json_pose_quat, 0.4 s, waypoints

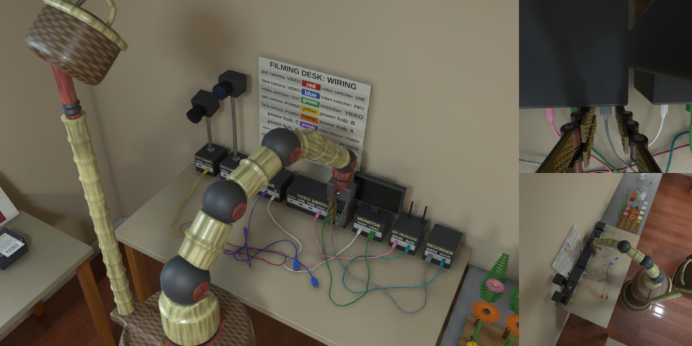R 740 -131 921, -1 0 -100, 2 -100 0, 29. Base. Camera -595 -626 2271, 66 41 -63, 52 -85 -1
{"arm": {"position": [0.740, -0.131, 0.921], "rotation": [0.001, 1.000, 0.008, -0.004], "gripper": 0.029}, "base": [0.000, 0.000, 0.000]}

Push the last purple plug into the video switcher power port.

{"arm": {"position": [0.698, -0.107, 0.954], "rotation": [-0.002, 1.000, 0.006, -0.006], "gripper": 0.024}}
